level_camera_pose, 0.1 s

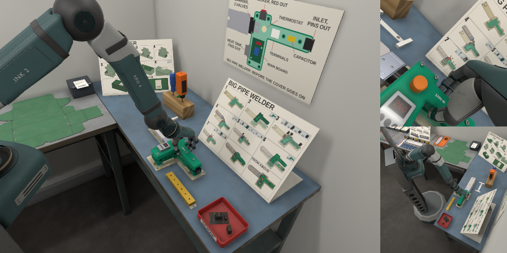R -13 658 712, 2 100 0, 82 -2 56, 33, tips 16 20 124, 21 67 125, 4 67 126. Base. Camera 1520, 1 61 80, 100 -1 0
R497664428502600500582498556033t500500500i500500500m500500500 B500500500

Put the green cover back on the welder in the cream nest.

R497665428502600500582499557018t501520495i500488497m500493497
